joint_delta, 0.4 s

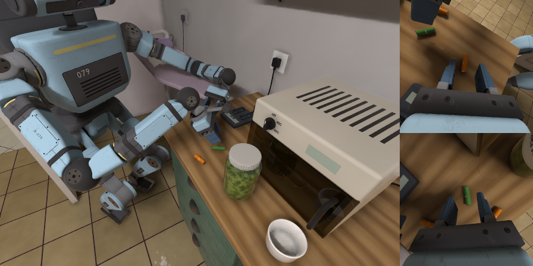R joints 56 10 -52 90 -147 89 33, 693 -2 73, 51 20 -84, 37 -93 0, 42. L joints 51 38 -49 97 -76 73 -54, 598 138 72, -11 -80 -60, -99 13 0, 41. Torso joints 287. Camera 896 -491 525, -37 67 -64, 88 48 -1

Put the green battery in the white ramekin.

R499496498489500494497500 L500499499499500500501500
